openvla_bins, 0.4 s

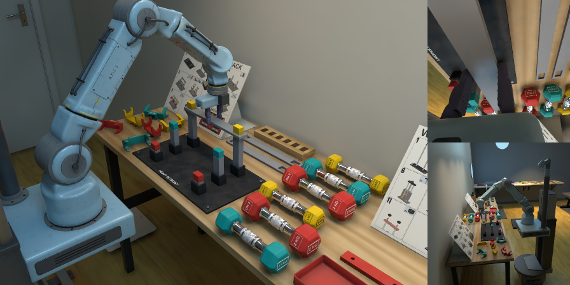R 15 -86 1388, 2 88 47, 80 -30 53, 35. Base. Camera 745, -2 -88 -47

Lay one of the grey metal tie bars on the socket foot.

129 173 152 126 129 128 0 128 128 128
